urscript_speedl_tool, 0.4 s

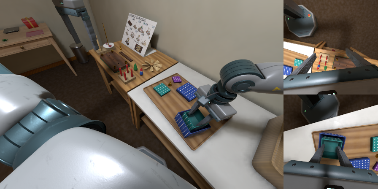R 258 429 188, 0 100 -1, -28 1 96, 53. L -280 219 494, 0 100 0, -86 0 51, 128. Base. Camera 525, 0 79 61, 100 0 0

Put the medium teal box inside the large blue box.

speedl(in_tool([0.000, 0.001, 0.049, 0.01, 0.00, 0.00]), a=5) # right
rq_move(141) # right
speedl(in_tool([0.000, 0.000, 0.000, 0.00, 0.00, 0.00]), a=5) # left
rq_move(0) # left
set_base([0.000, 0.000, 0.000])
